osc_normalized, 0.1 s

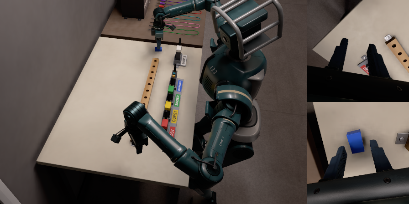R 432 -436 906, -1 0 -100, -21 98 0, 42. L 378 404 1055, 1 -1 -100, 59 -81 2, 35. Base. Camera 217 989 1995, 11 -65 -75, -98 -18 1

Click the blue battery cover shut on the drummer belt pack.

[0.000, 0.000, 0.000, 0.000, 0.000, 0.000, 0.23, 0.000, 0.000, 0.000, 0.000, 0.000, 0.000, 0.36, 0.000, 0.000, 0.000]
